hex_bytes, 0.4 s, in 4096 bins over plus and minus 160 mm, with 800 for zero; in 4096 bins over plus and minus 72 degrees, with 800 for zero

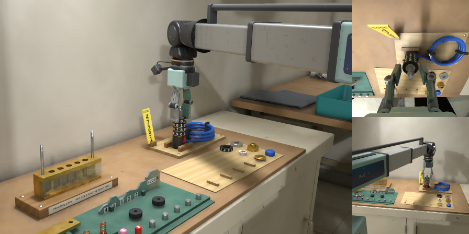R 25 306 1126, 0 100 0, 58 0 81, 45. Base. Camera 412, 1 27 96, 100 -4 0

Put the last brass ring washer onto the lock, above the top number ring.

4AC8AC80980080181C882800800800
